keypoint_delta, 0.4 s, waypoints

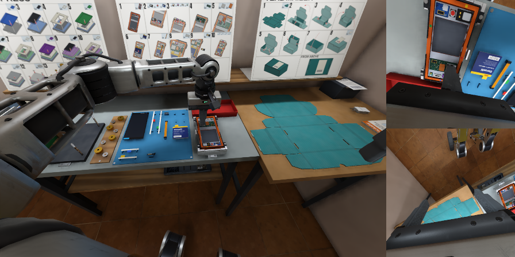R 317 162 98, 0 100 0, -97 0 26, 110. L 37 362 405, 0 100 0, -100 0 -9, 0. Base. Head 15 45. Camera 408, 0 71 71, 100 0 0

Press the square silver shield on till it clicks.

R500500500 L500509500496500499505500500 B500500500
